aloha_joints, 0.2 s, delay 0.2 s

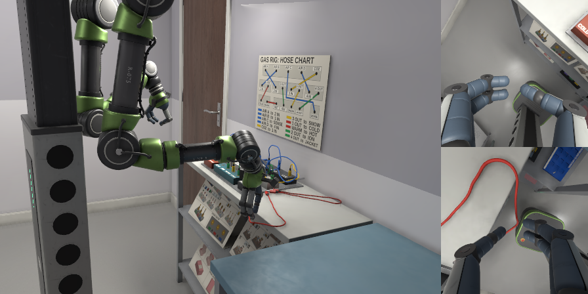R joints 17 -18 111 28 -64 131, 401 -273 877, 1 -2 -100, -90 -43 0, 28, tips 0 -23 145, 12 22 147, -12 22 147. L joints 26 -14 140 27 -110 100, 358 341 1058, 11 33 -94, 48 -84 -24, 16, tips 0 17 130, 12 -16 131, -12 -16 130. Torso joints 743. Base. Camera -262 -1037 1334, 55 80 -24, 83 -56 3
[0.451, -0.245, 2.450, 0.475, -1.912, 1.749, 0.13, 0.000, 0.017, 0.130, 0.012, -0.016, 0.131, -0.012, -0.016, 0.130, 0.301, -0.308, 1.942, 0.490, -1.120, 2.290, 0.22, 0.000, -0.023, 0.145, 0.012, 0.022, 0.147, -0.012, 0.022, 0.147, 0.743, 0.000, 0.000, 0.000]

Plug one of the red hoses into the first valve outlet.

[0.451, -0.245, 2.450, 0.475, -1.911, 1.749, 0.13, 0.000, 0.018, 0.130, 0.012, -0.016, 0.131, -0.012, -0.015, 0.131, 0.310, -0.314, 1.854, 0.519, -1.043, 2.229, 0.01, 0.000, -0.012, 0.142, 0.012, 0.013, 0.144, -0.012, 0.013, 0.144, 0.743, 0.000, 0.000, 0.000]
